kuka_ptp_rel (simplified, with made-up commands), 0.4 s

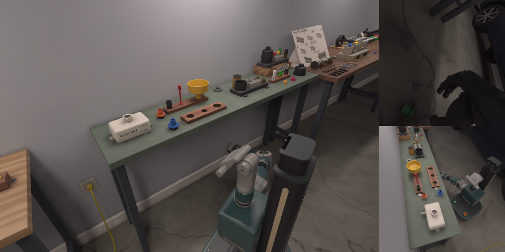R joints 21 72 -34 62 54 -105 105, 282 -640 172, -29 26 -92, -65 -76 -1, 42, tips 15 18 124, 24 75 126, 6 75 126, -10 40 66, -22 39 60. Torso joints 66. Base. Camera -144 574 1389, 53 -66 -54, -80 -59 -6

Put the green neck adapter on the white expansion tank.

PTP_REL {A1 0.01, A2 0.18, A3 0.07, A4 0.25, A5 0.11, A6 -0.20, A7 0.04}
GRIP(42.0)
SET_torso({t1 -33.8})
